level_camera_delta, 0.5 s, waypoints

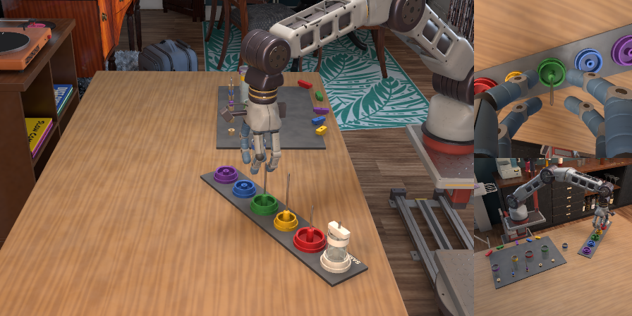R 54 642 1151, -3 100 1, -32 -2 95, 29, tips 18 -23 147, 18 23 147, -18 21 147, -18 -22 147. Base. Camera 772, 1 48 88, 100 -1 0

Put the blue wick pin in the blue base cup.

R488437595500499500498t500500500i500500500m500500500r500500500 B500500500
